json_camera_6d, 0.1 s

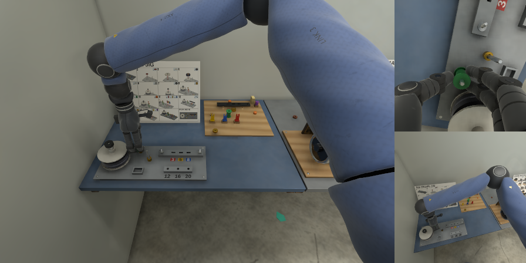R -245 53 734, 2 74 67, 16 66 -74, 20, tips 0 -23 176, 15 19 179, -15 20 178. Base. Head -5 43. Camera 595, 0 -73 -68
{"arm": {"position": [-0.245, 0.053, 0.734], "rotation": [0.986, -0.125, 0.108, 0.164, 0.657, -0.736], "gripper": 0.020, "thumb": [0.000, -0.023, 0.176], "index": [0.015, 0.019, 0.179], "middle": [-0.015, 0.020, 0.178]}, "base": [0.000, 0.000, 0.000], "head": [-0.090, 0.743]}

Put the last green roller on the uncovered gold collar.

{"arm": {"position": [-0.244, 0.034, 0.717], "rotation": [0.986, -0.125, 0.108, 0.163, 0.657, -0.736], "gripper": 0.033, "thumb": [0.000, -0.028, 0.176], "index": [0.015, 0.028, 0.178], "middle": [-0.015, 0.027, 0.178]}, "base": [0.000, 0.000, 0.000], "head": [-0.090, 0.746]}
